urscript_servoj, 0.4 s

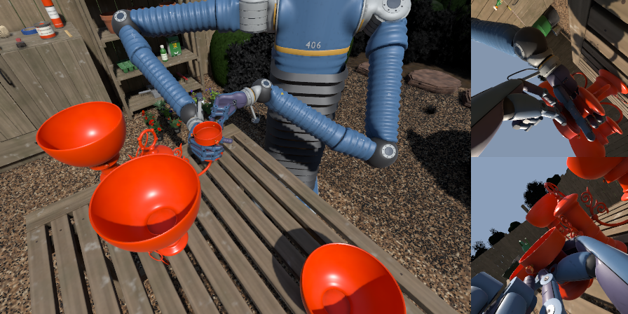R joints 92 81 -124 130 113 36 47, 586 -283 159, 41 91 -1, 91 -41 1, 23, tips 21 9 146, 24 52 142, 6 43 138, -10 54 137. L joints 51 6 -81 122 -25 -63 -22, 522 -307 200, 99 -13 -3, 12 99 -6, 0, tips 23 -28 144, 27 -52 145, 5 -31 67, -8 -29 61. Torso joints 321. Camera 1110 -133 651, -70 -14 -70, -17 99 -3
servoj([1.6119, 1.4203, -2.1585, 2.2688, 1.9715, 0.6244, 0.8244]) # right
rq_move(204) # right
set_thumb([0.021, 0.009, 0.146]) # right
set_index([0.024, 0.052, 0.142]) # right
set_middle([0.006, 0.043, 0.138]) # right
set_ring([-0.010, 0.054, 0.137]) # right
servoj([0.8936, 0.1010, -1.4182, 2.1332, -0.4403, -1.1024, -0.3787]) # left
rq_move(255) # left
set_thumb([0.023, -0.028, 0.144]) # left
set_index([0.027, -0.052, 0.145]) # left
set_middle([0.005, -0.031, 0.067]) # left
set_ring([-0.008, -0.029, 0.061]) # left
set_torso([0.321])

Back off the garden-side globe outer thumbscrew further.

servoj([1.6007, 1.4131, -2.1634, 2.2704, 1.9709, 0.6457, 0.8352]) # right
rq_move(242) # right
set_thumb([0.016, 0.022, 0.147]) # right
set_index([0.020, 0.036, 0.136]) # right
set_ring([-0.011, 0.052, 0.136]) # right
servoj([0.6087, 0.0682, -1.2665, 2.0958, -0.8674, -0.8375, 0.1223]) # left
set_index([0.023, -0.045, 0.142]) # left
set_middle([0.005, -0.030, 0.068]) # left
